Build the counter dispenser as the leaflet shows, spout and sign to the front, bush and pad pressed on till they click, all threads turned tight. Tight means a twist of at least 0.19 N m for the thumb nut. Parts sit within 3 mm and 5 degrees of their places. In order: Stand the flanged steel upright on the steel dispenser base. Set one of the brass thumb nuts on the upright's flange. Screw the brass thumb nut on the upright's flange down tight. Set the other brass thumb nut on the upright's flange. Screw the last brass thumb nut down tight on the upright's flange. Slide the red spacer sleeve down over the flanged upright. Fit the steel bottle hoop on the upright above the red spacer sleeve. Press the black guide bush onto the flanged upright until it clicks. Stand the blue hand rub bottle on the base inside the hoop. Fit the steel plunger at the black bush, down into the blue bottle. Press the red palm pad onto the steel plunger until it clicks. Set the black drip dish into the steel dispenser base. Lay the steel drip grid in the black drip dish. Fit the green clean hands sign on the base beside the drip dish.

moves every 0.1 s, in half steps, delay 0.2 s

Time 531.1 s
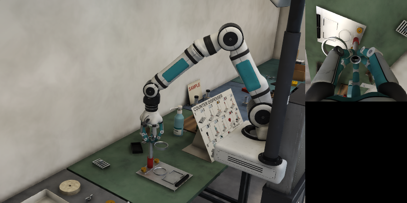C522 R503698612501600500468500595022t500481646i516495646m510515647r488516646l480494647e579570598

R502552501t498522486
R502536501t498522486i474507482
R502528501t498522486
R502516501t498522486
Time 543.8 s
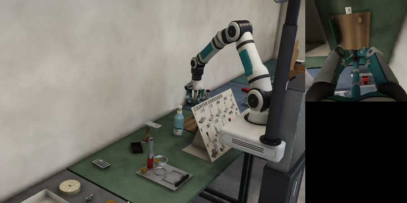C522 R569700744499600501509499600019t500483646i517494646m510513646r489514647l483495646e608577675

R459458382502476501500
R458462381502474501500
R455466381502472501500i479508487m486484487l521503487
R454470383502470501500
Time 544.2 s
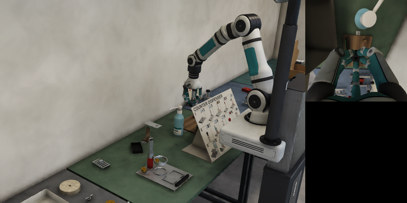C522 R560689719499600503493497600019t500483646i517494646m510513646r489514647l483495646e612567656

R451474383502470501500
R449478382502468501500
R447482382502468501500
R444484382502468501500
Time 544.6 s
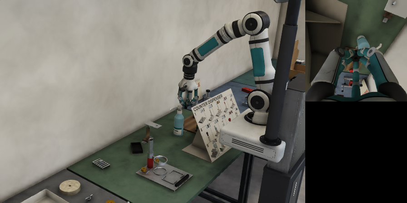C522 R550683694497600505472494596019t500483646i517495646m510514646r489514647l483495646e617562641

R442486384502466501500r516482485
R441488382502466501500
R439492381503466500500
R438496383503466500500
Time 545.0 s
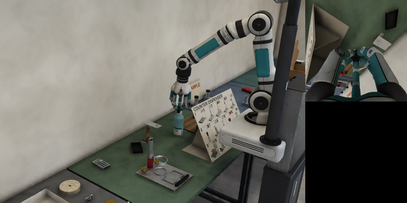C522 R538679669495600507449491586019t500483646i517495646m510514646r489514647l483495646e620561634

R436500386503464500500
R433502386503462500500
R433506386504462501500
R433508389504462501500
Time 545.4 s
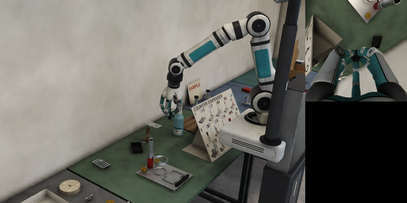C522 R524678644494599509429489570019t500483646i517495646m510514646r489514647l483495646e615561630

R434512395506460499500
R437514403506462499500
R451514424504466498500
R465514448503472500500i479507487m487483488r517483486
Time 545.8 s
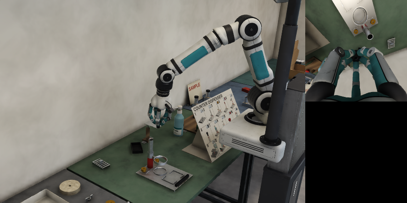C522 R510680621492599512412487546019t500483646i517495646m510514646r489514647l483495646e603565625

R480520474502484501500
R493524492
R502518501
hold
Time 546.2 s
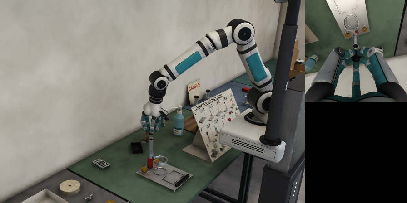C522 R503683611491599513406487531019t500483646i517494646m510514646r490515647l483495646e595569620

hold
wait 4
R503500503
hold
hold
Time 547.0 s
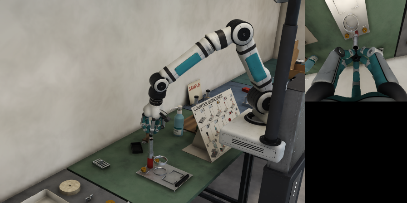C522 R503685611490599513406487531019t500483646i517494646m510514646r490515647l483495646e594569620

hold
R502504501498500499500
R502508501497500497500
R502512501497500497500
R502512501497500497500i479508486m486483487r516481485
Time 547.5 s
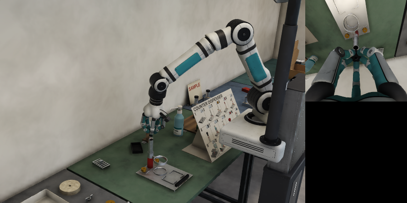C522 R503685611491599512406487531019t500483646i517494646m510514646r490515647l483495646e594569620

R502512501497500497500
R503512503497500497500
R503510503497500497500
R503508503
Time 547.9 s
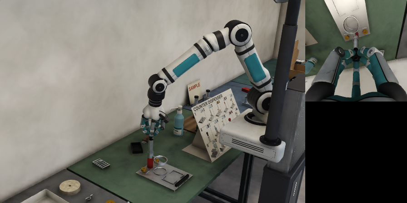C522 R503687611493599510406490532019t500483646i517495646m510514646r490515647l483495646e592570620

R502508501
R503506500
R503504500
R504502498
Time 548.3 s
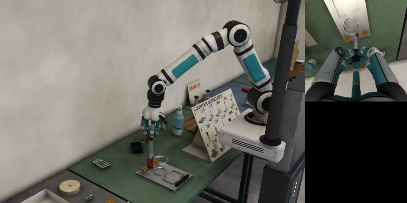C522 R503689611494599509406491532019t500483646i517495646m510514646r490515647l483495646e591571621

R504502498
R504502498498500499500
R502502501495500496500
R501504506488500493500
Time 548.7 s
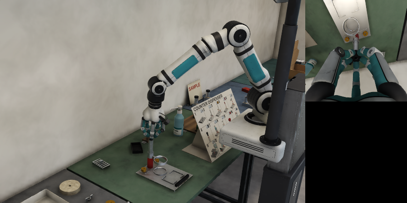C522 R504690611494599509406491532019t500483646i517495646m510514646r490515647l483495646e591571620

R499506507485500490500
R498506506485500490500
R499506504489500491500
R499504504492500494500
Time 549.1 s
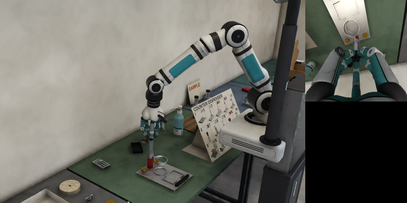C522 R503690612498600502405498532019t500483646i517495646m510514646r490515647l483495646e589572622

hold
hold
hold
Rt500520488i474509482m483479482r519478481l526504483
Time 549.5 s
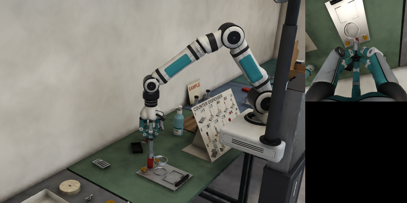C522 R503691612503600496405504532019t500483646i517495646m510514646r490515647l483495646e586573623

Rt500528480i464512469m477470470r525469468l536507471
R502502501t500529479i462512467m476469468r525468466l537508469
R502506501
R502510501t500529479i463513467m476470468r526469466
R502512501
R502512501
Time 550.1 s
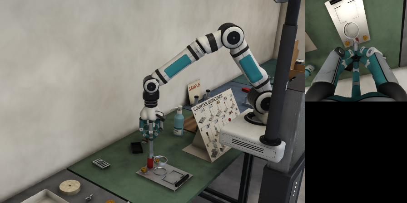C522 R503692612503600496405504532018t500484646i515493646m510513646r490514646l484495645e586574623

R504510501
R504510501i464515468l537507469
R502512501
R502514501
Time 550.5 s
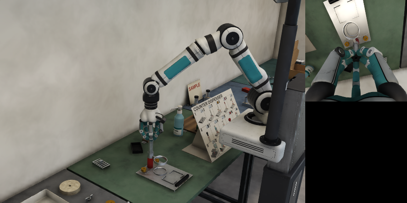C522 R503694612503600496405504532018t500484646i516493646m510513646r490514646l484495645e585574623

R502516501
R502520501
R502524501
R502528501i463514468m477469468r524468467l536511470
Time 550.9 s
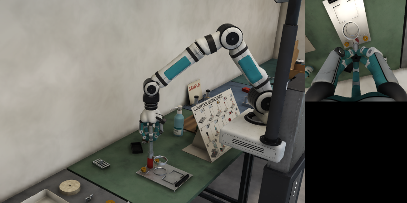C522 R503695612503600496405504532017t500484646i516493646m510513645r490514646l484495645e584575623

R500502500500500500500
hold
hold
hold
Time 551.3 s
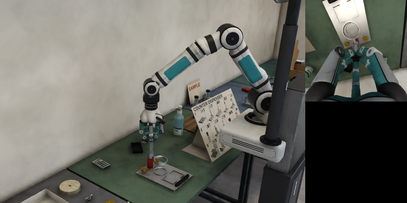C522 R503695612503600496405504532017t500483646i515493646m510513645r489513646l483495645e584575623

hold
hold
R502500501
R502496501
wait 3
Rt500516491i479508486m487482486r514482486l521506487
Rt500501500i499500500m500499500r500499500l501500500
Rt500499500i501500500m500501500r500501500l499500500
hold
Rt500500499m500500499r500500499
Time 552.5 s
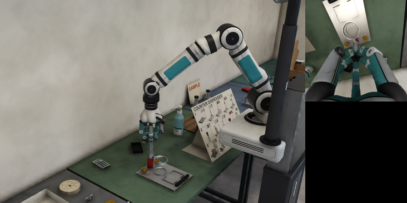C522 R503695612503600496405504532019t500482647i516493646m510513646r489514646l483495646e584574623

Rt500500499i500500499m500500499l500500499
Rt500496499i503499499m503503499r498503499l497499499
Rt500494499i506499499m504506500r497505499l494498499
Ri506499500r497505500l494498500
Rt500497500i504500501l497498501
Rm501501501r500501501
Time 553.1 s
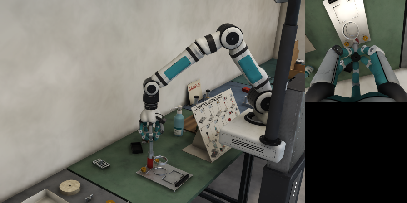C522 R503695612503600496405504532028t500477646i520492646m513517645r486517646l479494645e584574623

hold
hold
R502484501t500498500i502500500m501502500r499502500l498500500
R503470503500500503500
R506472512504508511500
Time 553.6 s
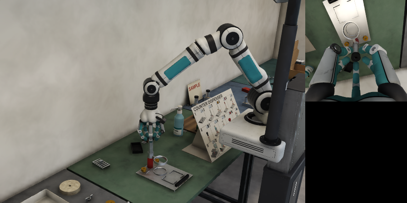C522 R503695612503600496405504532035t500474646i524492647m515520647r485520646l475492646e584574623

R508482525510516523500r499501500
R509484543513526534500
R512484561516534541500
R514486568516534541500
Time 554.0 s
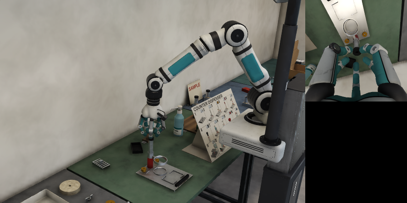C522 R503689615494600500408495538039t500472646i526492647m516522646r484522646l474492646e591570624

R515488567514532537500
R515490564512532533500
R517490565509530530500
R517490565509530528500
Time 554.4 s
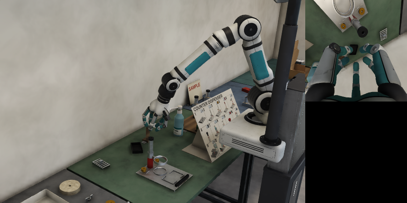C522 R505686628468593515425465556040t500472646i526492647m516522646r484522646l473492646e604564626

R518492566507530526500
R523492573507532526500
R529490588504538527500
R533488599500544526500
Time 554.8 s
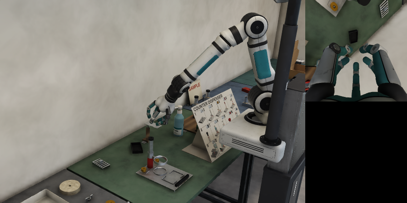C522 R508684643454584529448448568040t500472646i526492647m516522646r484522646l473492646e611562627

R540488610495548522500
R548490616490552515500
R553490618482556506500
R556492612476556501500
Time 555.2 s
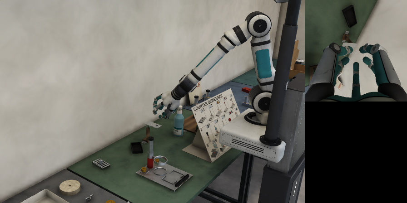C522 R515681664451576544480442579040t500472646i526492647m516522646r484522646l473492646e616561630

R549494592474548494500
R541498570475538490500
R537500559474534487500
R542500562470538483500
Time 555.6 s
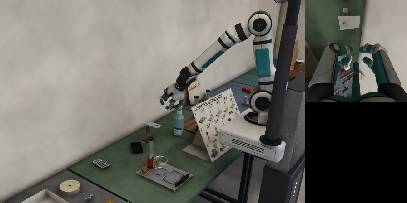C522 R526680687468582547514455588040t500472646i526492647m516522646r484522646l473492646e619561633

R546502563464542478500
R543504555462540477500
R537506546462536477500
R530506532466526478500
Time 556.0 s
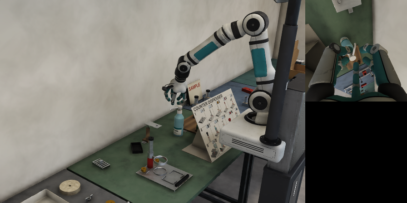C522 R536680700490594532535473590040t500472646i526492647m516522646r484522646l473492646e614562639

R519508521474514481500
R511514509484504487500
R505522504
R503518500
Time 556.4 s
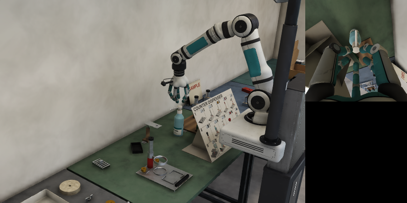C522 R543681706510599508549488586040t500472646i526492647m516522646r484522646l473492646e606566649

R503508500
hold
hold
R500522503
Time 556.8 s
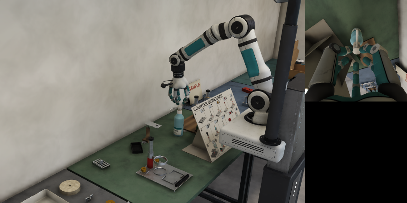C522 R543684707512599506549489587040t500472646i526492647m516522646r484522646l473492646e604568651

R501544506
R501556506
R503554503
R503548500500500500500
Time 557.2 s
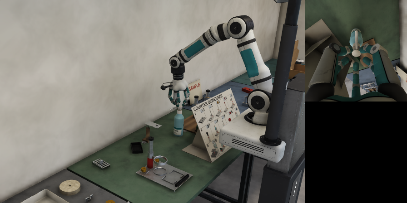C522 R543689707512599506549489587040t500472646i526492647m516522646r484522646l473492646e602569652

R503538500
R500522500
hold
hold
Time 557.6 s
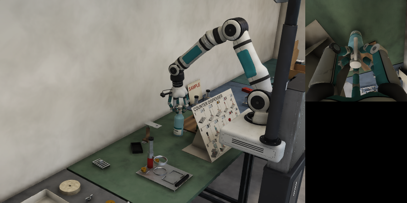C522 R543699708513599506549489587040t500472646i526492647m516522646r484522646l473492646e598572656

R503500500
Rt500501500i498500500m499499500r501499500l501500500
Rt500504500i495501500m497496500r503496500l504501500
hold
Rt500504500i495502500m497496500r503496500l504501500
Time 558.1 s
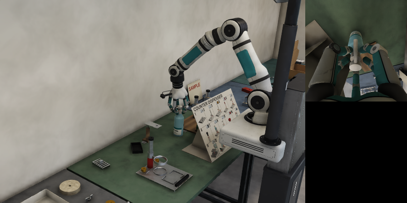C522 R543700708512599506549489587039t500472646i526492647m516522646r484522646l474492646e597572656

Rt500504500i495502500m497496500r503496500l504501500
Rt500504500i495502500m497496500r503496500l504501500
Rt500504501i495502500m497496500r503496500l504501501
Rt500499500i499500499m497496500r500500499l499500500
